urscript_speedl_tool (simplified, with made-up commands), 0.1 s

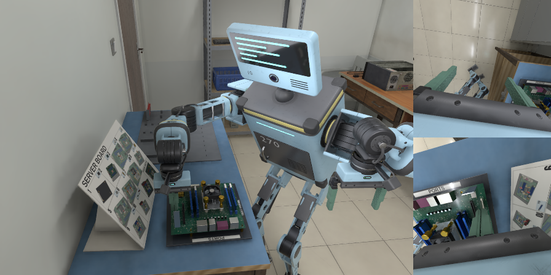R -110 644 716, 0 100 0, -99 0 -11, 0. L 385 526 585, 1 100 0, -100 1 0, 110. Base. Camera 751, 0 48 88, 100 1 0

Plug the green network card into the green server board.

right: speedl(in_tool([0.006, -0.007, 0.010, -0.06, 0.05, 0.00]), a=5)
right: rq_move(254)
left: speedl(in_tool([0.000, 0.000, 0.000, 0.00, 0.00, 0.00]), a=5)
left: rq_move(0)
set_base([0.000, 0.000, 0.00])
